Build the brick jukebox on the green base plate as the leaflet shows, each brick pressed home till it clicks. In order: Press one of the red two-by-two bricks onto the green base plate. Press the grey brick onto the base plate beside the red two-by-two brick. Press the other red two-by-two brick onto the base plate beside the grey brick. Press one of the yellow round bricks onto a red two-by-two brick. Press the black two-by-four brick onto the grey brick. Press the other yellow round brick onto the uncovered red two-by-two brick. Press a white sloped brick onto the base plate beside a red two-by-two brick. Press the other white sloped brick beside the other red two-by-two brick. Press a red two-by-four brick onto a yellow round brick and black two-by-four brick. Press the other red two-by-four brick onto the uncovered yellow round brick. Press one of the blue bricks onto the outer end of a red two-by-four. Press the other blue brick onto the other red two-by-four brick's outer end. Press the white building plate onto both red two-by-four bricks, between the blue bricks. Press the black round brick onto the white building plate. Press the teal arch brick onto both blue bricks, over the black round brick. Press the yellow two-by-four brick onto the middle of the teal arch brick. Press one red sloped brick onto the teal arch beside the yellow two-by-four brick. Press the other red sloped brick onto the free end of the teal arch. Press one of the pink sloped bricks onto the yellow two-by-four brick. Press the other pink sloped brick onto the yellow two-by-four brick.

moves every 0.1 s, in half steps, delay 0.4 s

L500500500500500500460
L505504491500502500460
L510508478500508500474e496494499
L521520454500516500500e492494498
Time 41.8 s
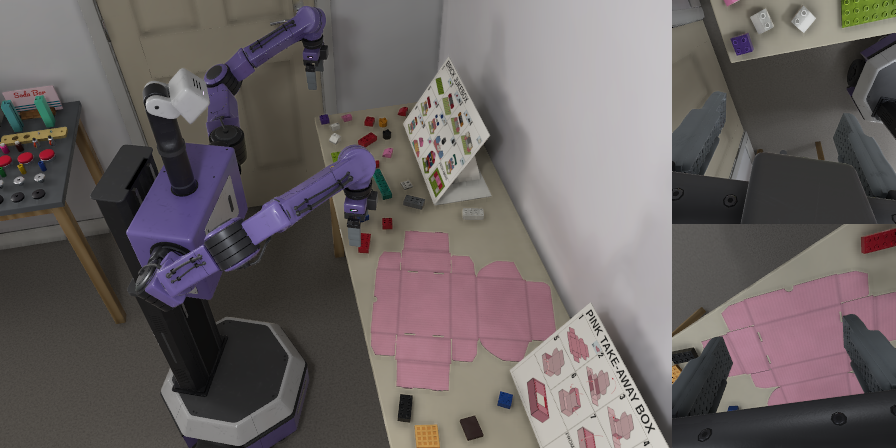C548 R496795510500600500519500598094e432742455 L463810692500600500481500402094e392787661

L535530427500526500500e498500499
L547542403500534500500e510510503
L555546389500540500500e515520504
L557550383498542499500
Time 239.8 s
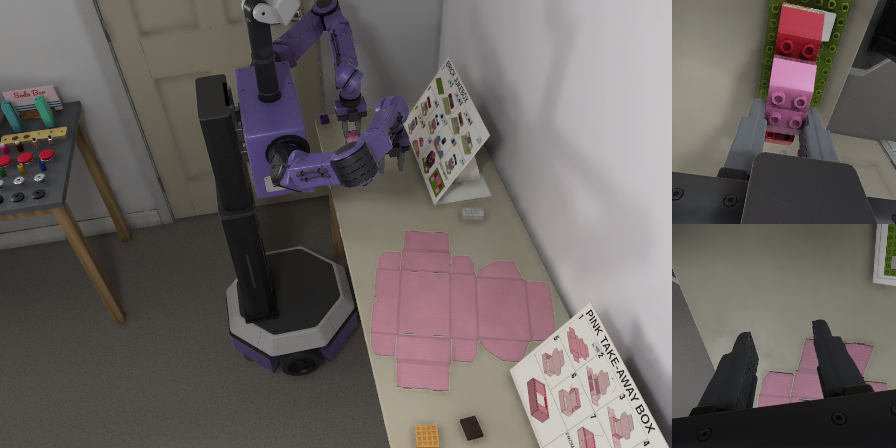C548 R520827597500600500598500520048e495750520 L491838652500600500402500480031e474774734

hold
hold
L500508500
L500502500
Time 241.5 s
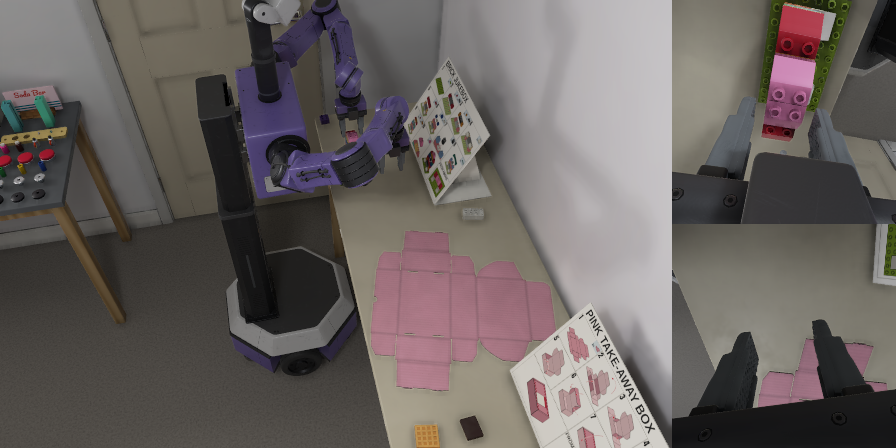C548 R521827597500600500598500520048e495750520 L491834653500600500402500479048e472772735

L472478630
L476496611
L481502582
L489502547502500501500
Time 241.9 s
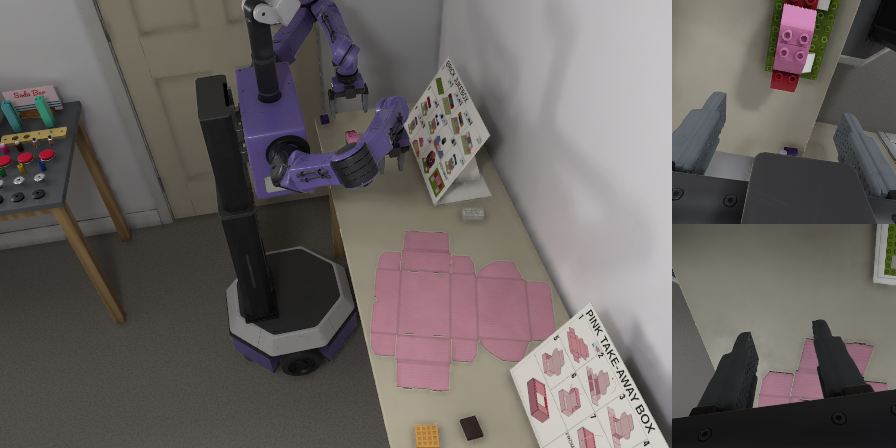C548 R521827597500600500598500520048e495750520 L489820665501600500402501479094e458769744

hold
hold
hold
hold
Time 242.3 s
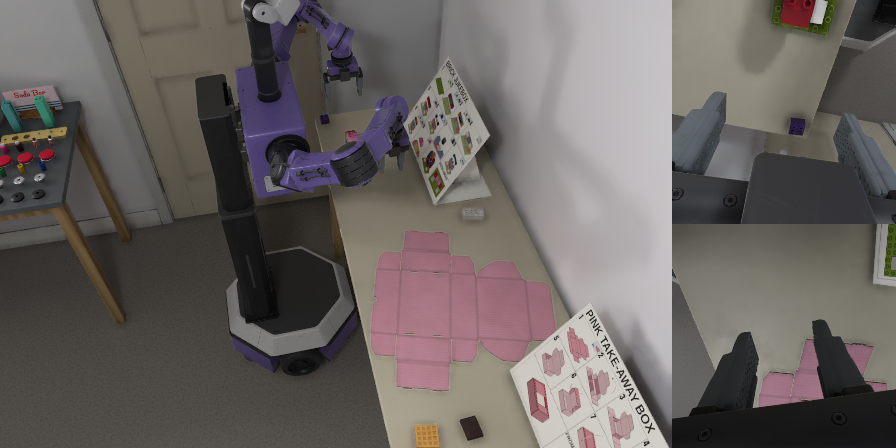C548 R520827597500600500598500520048e495750520 L486819681501600500402501479094e441776751

hold
hold
hold
hold
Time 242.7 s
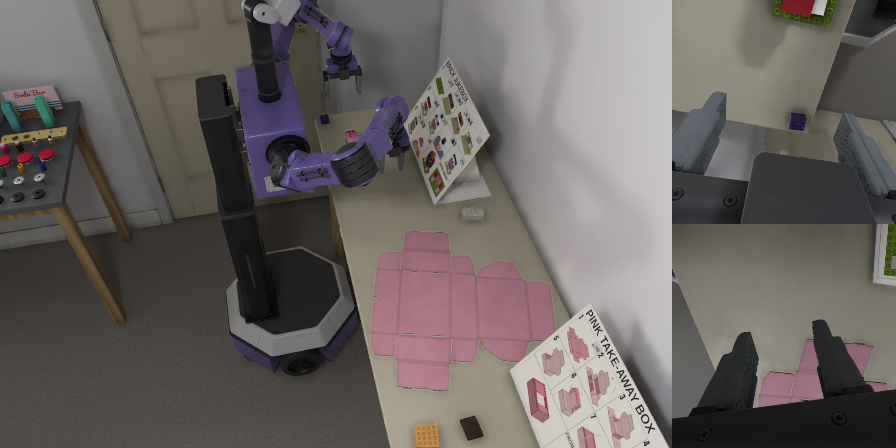C548 R521827597500600500598500520048e495750520 L485819682500600500402500479094e440776751

hold
hold
hold
hold
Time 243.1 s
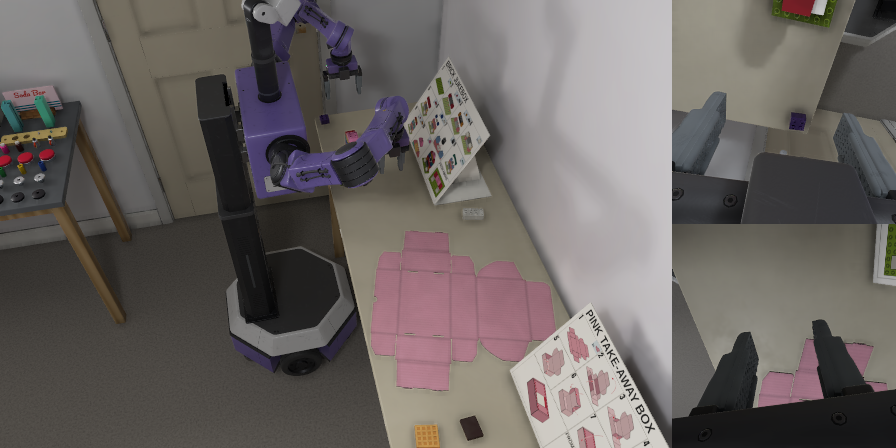C548 R521827597500600500598500520048e495750520 L485819682500600500402500479094e440776751

hold
hold
hold
hold
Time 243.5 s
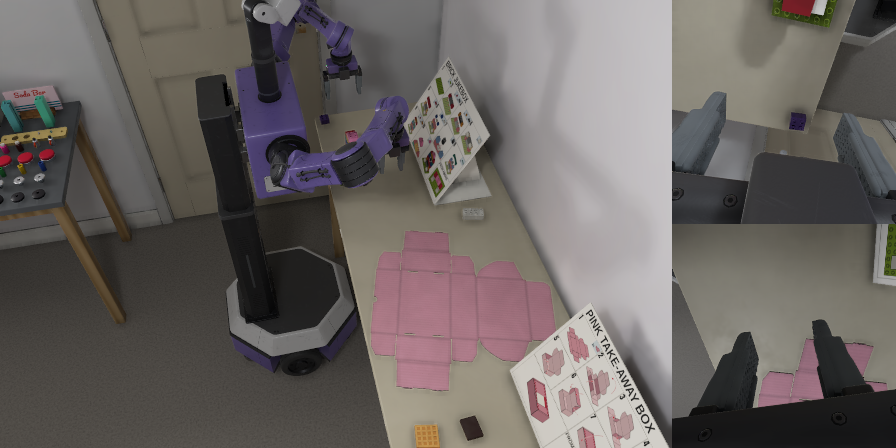C548 R521827597500600500598500520048e495750520 L485819682500600500402500479094e440776751

done
